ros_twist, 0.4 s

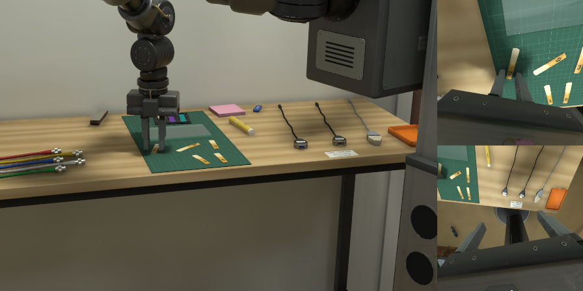R 315 -35 306, 0 0 -100, 0 -100 0, 110. L 494 290 19, 0 0 -100, -65 -76 0, 22. Base. Camera -847 1078 555, 77 -55 -33, -58 -81 1

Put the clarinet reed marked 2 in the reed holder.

right_twist: {linear: {x: 0.000, y: 0.000, z: 0.000}, angular: {x: 0.00, y: 0.00, z: 0.00}}
right_gripper: {position: 0.110}
left_twist: {linear: {x: 0.000, y: 0.001, z: -0.013}, angular: {x: 0.00, y: 0.00, z: 0.00}}
left_gripper: {position: 0.023}
cmd_vel: {linear: {x: 0.000, y: 0.000}, angular: {z: 0.000}}
